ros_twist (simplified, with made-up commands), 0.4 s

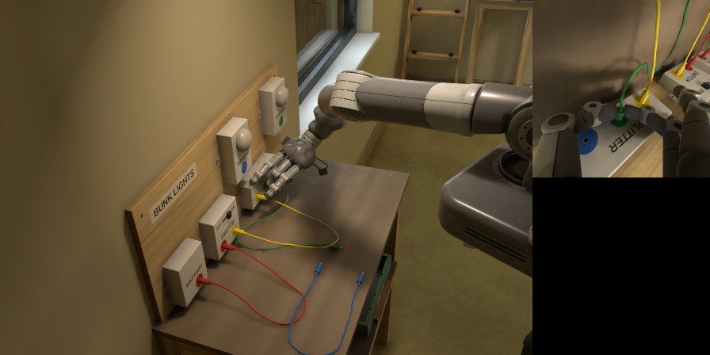R 755 84 52, 17 73 -66, -40 66 63, 7, tips 0 -17 157, 30 94 176, 0 13 159, -30 96 175. Camera -274 885 976, 66 -50 -56, -64 -76 -7

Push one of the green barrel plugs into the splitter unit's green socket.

twist: {linear: {x: -0.001, y: 0.000, z: 0.000}, angular: {x: 0.00, y: 0.00, z: 0.00}}
gripper: {position: 0.015}
thumb: {thumb_x: 0.000, thumb_y: -0.035, thumb_z: 0.012}
index: {index_x: 0.000, index_y: 0.000, index_z: 0.000}
middle: {middle_x: 0.000, middle_y: 0.049, middle_z: 0.023}
ring: {ring_x: 0.000, ring_y: 0.003, ring_z: -0.003}
